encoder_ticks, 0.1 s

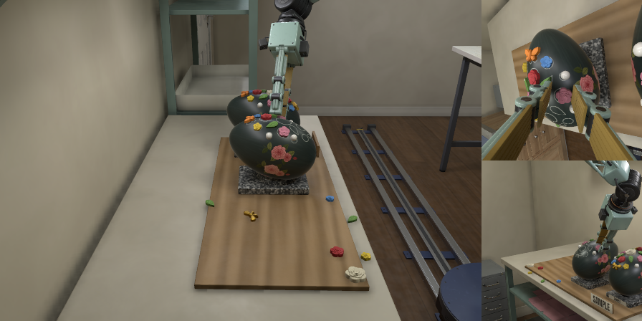R joints 6 42 93 53 54 -23, 904 125 1065, 13 64 -76, -28 -71 -64, 38. Torso joints 149. Base. Camera 965 1257 1446, 4 -90 -43, -100 -4 -1
2118,2532,3105,2650,2663,1787,38,149,0,0,2048

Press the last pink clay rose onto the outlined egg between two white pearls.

2118,2532,3105,2650,2663,1787,30,149,0,0,2048
